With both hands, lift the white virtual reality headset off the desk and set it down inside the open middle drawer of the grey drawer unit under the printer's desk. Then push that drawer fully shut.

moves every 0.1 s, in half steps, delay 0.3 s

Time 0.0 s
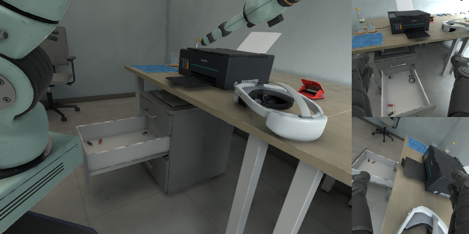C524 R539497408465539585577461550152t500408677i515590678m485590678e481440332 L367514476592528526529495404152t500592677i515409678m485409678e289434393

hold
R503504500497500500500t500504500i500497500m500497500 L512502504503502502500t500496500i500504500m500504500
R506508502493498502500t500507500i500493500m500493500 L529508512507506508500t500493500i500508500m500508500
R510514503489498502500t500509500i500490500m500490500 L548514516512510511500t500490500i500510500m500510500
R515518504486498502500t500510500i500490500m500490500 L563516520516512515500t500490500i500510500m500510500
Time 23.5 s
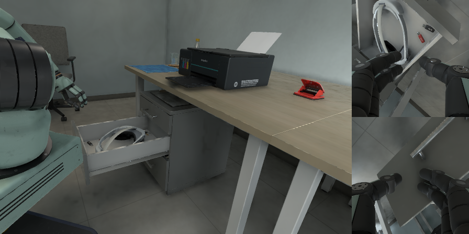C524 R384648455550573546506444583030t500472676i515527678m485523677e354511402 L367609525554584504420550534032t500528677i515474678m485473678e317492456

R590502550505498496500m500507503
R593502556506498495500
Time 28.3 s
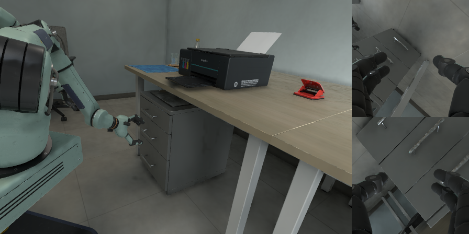C524 R459632494559553561488431571089t500443676i515555678m485555678e387516427 L368609525554584504420550534089t500556677i515445678m485445678e318492456

hold
hold
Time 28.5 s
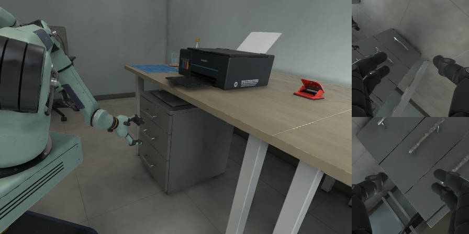C524 R459632494559553561488431571089t500443677i515555678m485555678e387516427 L368609525554584504420550534089t500556677i515445678m485445678e318492456

hold
hold
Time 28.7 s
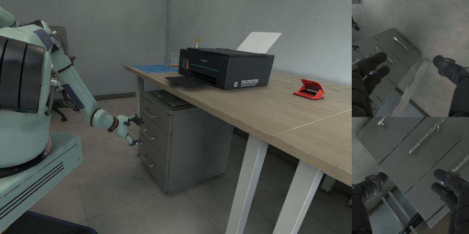C524 R460632494559553561488431571089t500443677i515555678m485555678e387516427 L368609525554584504420550534089t500556677i515445678m485445678e318492456

done
